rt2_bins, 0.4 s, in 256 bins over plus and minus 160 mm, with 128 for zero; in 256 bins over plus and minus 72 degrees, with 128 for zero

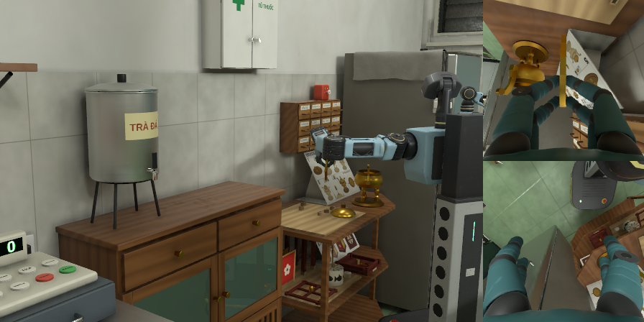R 218 -299 371, 0 0 -100, 0 100 0, 112, tips 19 -66 131, 19 66 131, -19 66 131, -19 -66 131. L 496 300 246, 48 -52 -71, 74 68 0, 2, tips 19 8 130, 19 -10 131, -19 -10 131, -19 10 131. Base. Camera -1698 1624 676, 92 -36 -17, -37 -93 0

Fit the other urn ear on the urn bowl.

0 128 128 128 128 128 128 0 128 128 128 128 128 128 128 128 128 128 128 128 154 56 141 128 128 129 255 128 128 128 128 128 128 128 128 128 128 128 128 128 128 128
